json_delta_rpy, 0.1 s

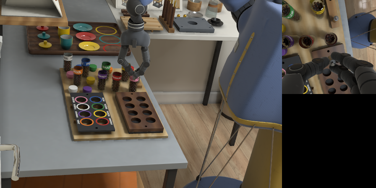R 575 81 135, -8 0 -100, -99 10 8, 0, tips 0 -10 176, 15 13 178, -15 12 177. Base. Camera 727 1701 960, -10 -86 -49, -99 4 13

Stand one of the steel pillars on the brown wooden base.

{"arm": {"position": {"x": 0.2, "y": 0.1, "z": -12.8}}}
